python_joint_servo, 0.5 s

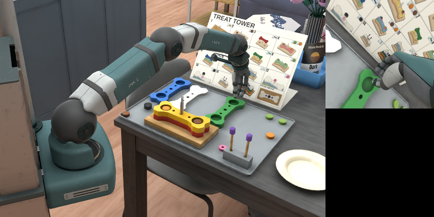R joints -23 62 50 44 -12, 725 287 49, -14 -20 -97, 82 53 -23, 21, tips 15 29 124, 23 65 125, 7 65 125. Torso joints 518. Base. Camera -29 -864 834, 30 79 -54, 94 -35 2
arm.servo_j([-0.398, 1.087, 0.868, 0.760, -0.216])
arm.gripper.move(0.021)
arm.move_thumb(0.015, 0.029, 0.124)
arm.move_index(0.023, 0.065, 0.125)
arm.move_middle(0.007, 0.065, 0.125)
torso.move(0.518)
base.move(0.000, 0.000, 0.000)

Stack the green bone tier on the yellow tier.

arm.servo_j([-0.396, 1.105, 0.903, 0.708, -0.222])
arm.gripper.move(0.011)
arm.move_thumb(0.015, 0.034, 0.124)
arm.move_index(0.023, 0.059, 0.125)
arm.move_middle(0.007, 0.061, 0.125)
